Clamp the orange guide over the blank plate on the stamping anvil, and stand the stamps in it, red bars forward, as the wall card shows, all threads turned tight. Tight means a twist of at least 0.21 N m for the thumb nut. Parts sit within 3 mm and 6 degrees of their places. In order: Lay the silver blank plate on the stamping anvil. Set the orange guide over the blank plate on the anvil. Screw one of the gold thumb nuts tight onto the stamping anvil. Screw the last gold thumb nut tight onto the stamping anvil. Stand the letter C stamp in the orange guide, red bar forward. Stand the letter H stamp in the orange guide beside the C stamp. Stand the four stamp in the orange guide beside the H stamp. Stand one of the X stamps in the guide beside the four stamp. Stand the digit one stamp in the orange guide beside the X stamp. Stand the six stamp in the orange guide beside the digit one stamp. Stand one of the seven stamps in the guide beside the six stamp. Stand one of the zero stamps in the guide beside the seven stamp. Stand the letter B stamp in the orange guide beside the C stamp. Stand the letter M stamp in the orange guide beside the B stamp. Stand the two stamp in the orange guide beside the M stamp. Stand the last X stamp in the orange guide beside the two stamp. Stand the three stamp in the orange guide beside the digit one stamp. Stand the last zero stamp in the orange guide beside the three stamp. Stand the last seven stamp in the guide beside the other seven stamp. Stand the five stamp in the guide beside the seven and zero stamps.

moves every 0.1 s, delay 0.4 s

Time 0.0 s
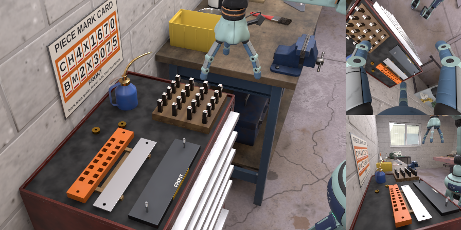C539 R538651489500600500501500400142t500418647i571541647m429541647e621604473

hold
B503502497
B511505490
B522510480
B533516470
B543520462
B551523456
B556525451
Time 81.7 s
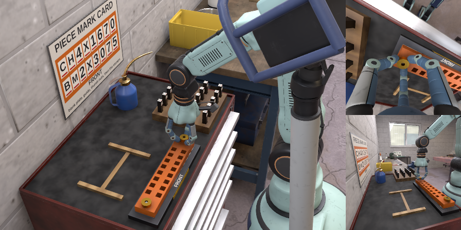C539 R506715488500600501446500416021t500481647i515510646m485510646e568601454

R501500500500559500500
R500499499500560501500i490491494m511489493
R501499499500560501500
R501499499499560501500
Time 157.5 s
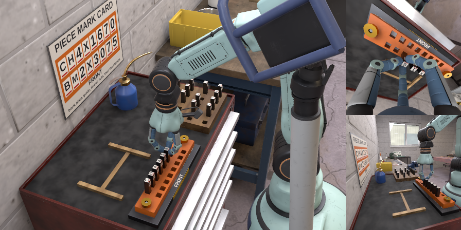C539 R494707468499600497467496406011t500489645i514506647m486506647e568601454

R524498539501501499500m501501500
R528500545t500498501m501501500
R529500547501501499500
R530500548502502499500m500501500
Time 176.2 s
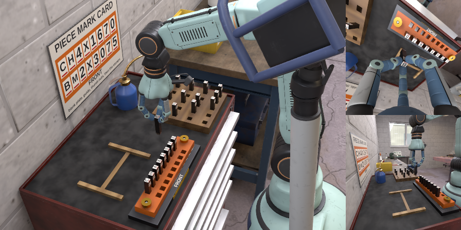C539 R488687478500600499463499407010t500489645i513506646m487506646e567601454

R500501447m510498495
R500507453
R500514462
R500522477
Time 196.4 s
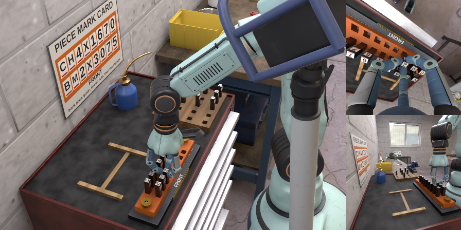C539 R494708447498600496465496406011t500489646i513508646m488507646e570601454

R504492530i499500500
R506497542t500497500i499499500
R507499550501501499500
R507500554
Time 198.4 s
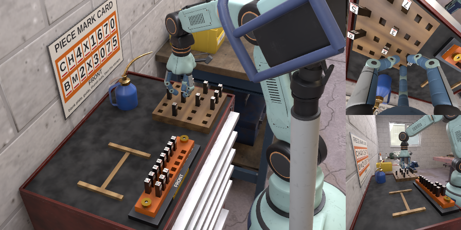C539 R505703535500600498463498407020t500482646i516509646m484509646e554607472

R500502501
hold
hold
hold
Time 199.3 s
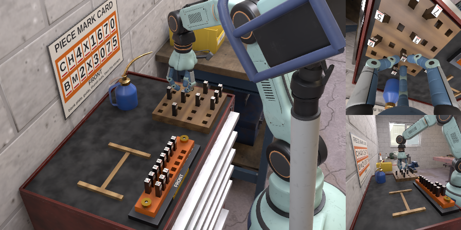C539 R506707545500600499463499407020t500482646i516509646m484509646e551610479

Rt500504500
R500501500t500501499i494498497m506498497
R500499500t500503498i489494495m511494495
R500491500t500503497i489493494m511493494
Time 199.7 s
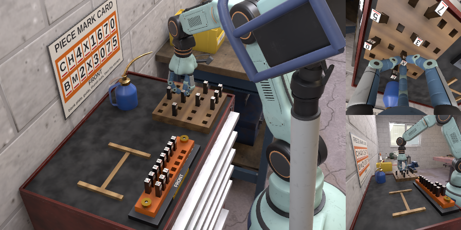C539 R506711545500600500461500408013t500487646i514507647m487507647e550611480

R500481500i490495495m510495495
R500468499t500504498i490497496m510497496
R500459497
R499458491
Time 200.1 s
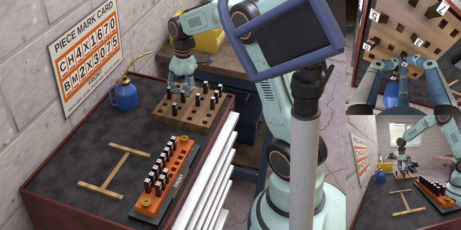C539 R506712545500600500461500408011t500489646i513507647m487507647e550611480

R498463481
R495476467
R494488455
R494496450
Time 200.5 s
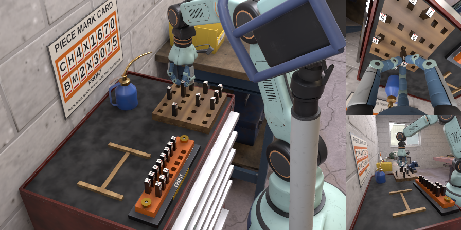C539 R506699544500600500461500408010t500489646i513506647m487506647e553609476

R493498449498500500500
R493500448
R493500448
R494500447499499500500
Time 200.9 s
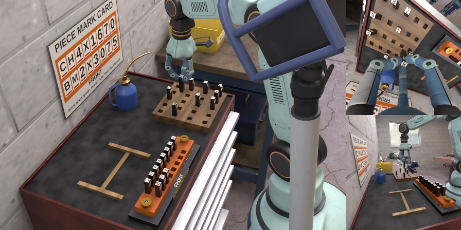C539 R504688531500600501461501408010t500489646i513506647m488506647e558604466

R494500447
R493500447498500500500
R493500448
R493500447498500501500
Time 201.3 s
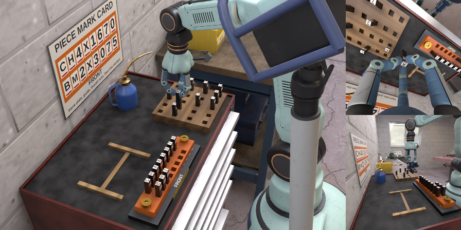C539 R502687509500600500461500408010t500489646i513506647m488506647e566601455

R493500448
R493500447i489497495m511498495
R493501449498500500500
R494508456
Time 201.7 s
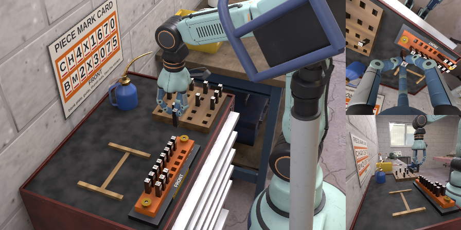C539 R500687485500600500462500408010t500489646i513506647m488506647e575600450

R495515466
R497522480i489498495
R498526491
R499522497
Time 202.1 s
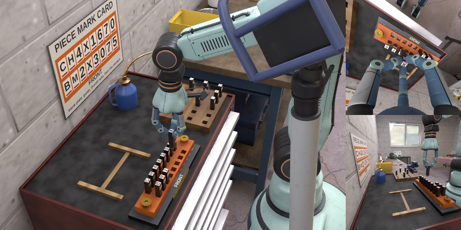C539 R497688460500600499462499408010t500489646i513506647m488506647e580600452

R500514500499499500500
R501506500
R500502500
Rt500503499
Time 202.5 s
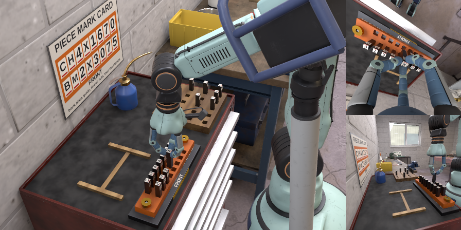C539 R496696453500600498462498408010t500489646i513507647m488506647e576600453

hold
hold
R501501501498500502500
R501504501497500504500
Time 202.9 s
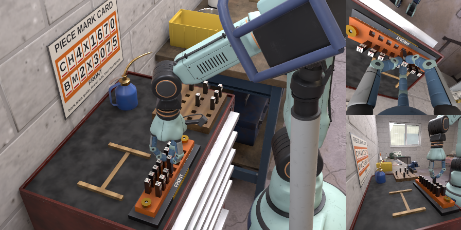C539 R497700453500600497463498407010t500489646i513507647m488506647e575600453

R501507501498499503500
R500510500499499501500
R500512500
R501512500
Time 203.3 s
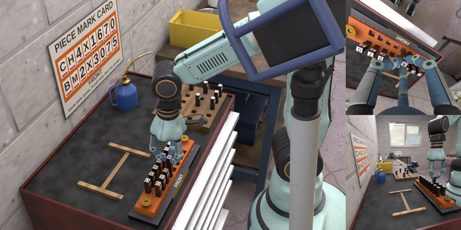C539 R496701453498600495463495407010t500489646i513507647m488506647e576600453

R500509500
R500506500
hold
hold
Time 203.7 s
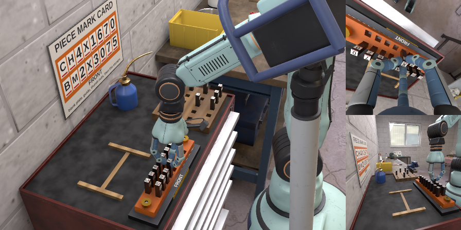C539 R497705453497600494464493407010t500489646i513507647m488506647e575600453

Rt500502499i492498496m508498496
R501501500t500501500i497499499m503499499
Rt500499500i501501500m499501500
R501499500t500496500i503502500m497502500
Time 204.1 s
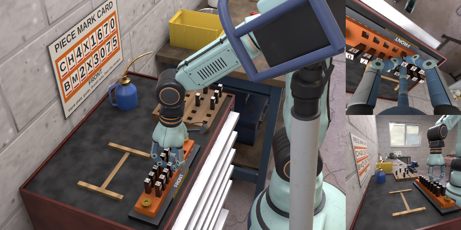C539 R497708453496600494464493407010t500489646i513507647m488506647e573600453

R500492502t500495500i504502500m496502500
R501486506
R505487519i501501500
R508493532t500498500m500501500
R511497543i499500500
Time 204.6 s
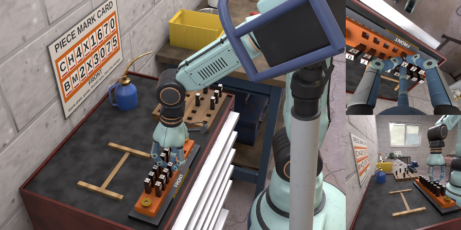C539 R497707453497600494464493407014t500488646i515508647m486507647e573600453

R513499551501501499500
R515500553502501499500
R515501553503500498500t500499501
R515501553
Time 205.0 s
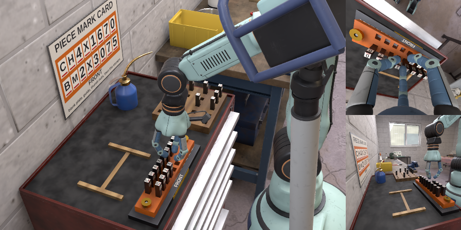C539 R499703461496600494464493407020t500484646i517509647m483509647e577600452

R514501554502501499500
R515501554502501499500
R515501554503500498500
R515501553503500498500
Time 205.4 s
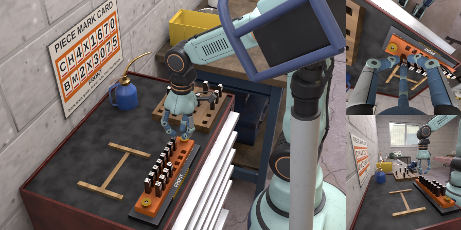C539 R504702483497600495463494407021t500482646i516509647m484509647e574600450

R515501553
R514501553502501499500
R514502551
R512505543502500499500
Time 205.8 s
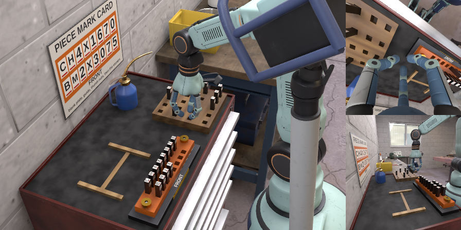C539 R510703507498600496462496407021t500482647i516509647m484509647e567601455

R509508534
R505509521
R503510510
R501506503
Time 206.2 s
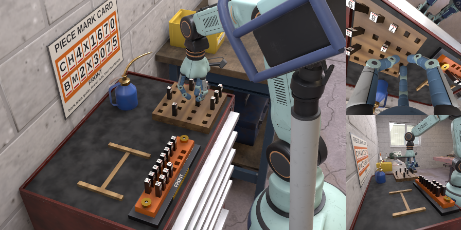C539 R516703529499600497461497408021t500482647i516509647m484509647e560604465

hold
hold
hold
hold
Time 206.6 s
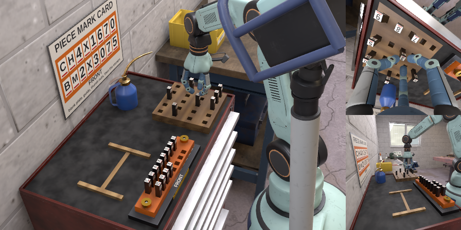C539 R519707539500600498462499408021t500482647i516509647m484509647e557606472

R500506500t500506500i495497500m505497500
R499511499501500500500
R499511499t500506500i495497500m505497500
R500507500t500502499i498499499m502499499
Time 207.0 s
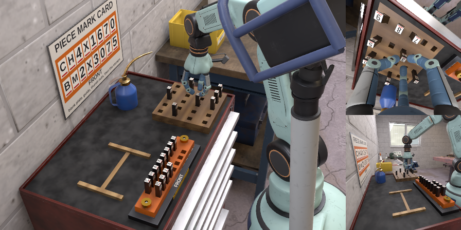C539 R519707540500600499462499408021t500482647i516509647m484509647e557606473

R500504500t500504498i493497497m507497497
Rt500506497i489495494m511495494
Ri489496494
R500499500
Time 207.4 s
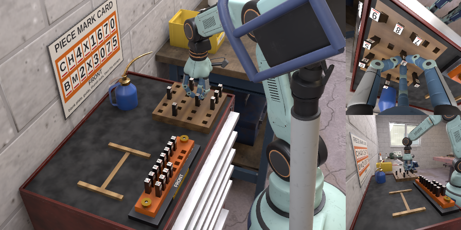C539 R518711539500600500462500408013t500487647i514507648m486507648e556607473

R500491500i490497495m510496495
R500480500m510497495
R500467500
R500458499
